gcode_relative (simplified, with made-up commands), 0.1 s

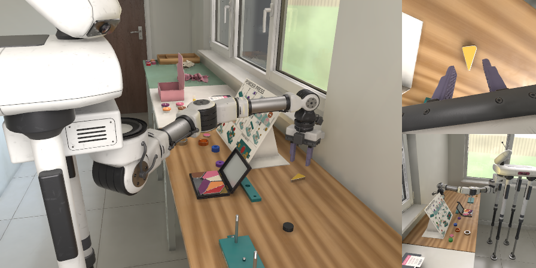R 882 171 78, 0 -1 -100, 51 -86 1, 47. Base. Camera 179 -712 617, 32 87 -38, 94 -34 0

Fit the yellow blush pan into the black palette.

G91 G1 X2.8 Y-1.1 Z-2.0
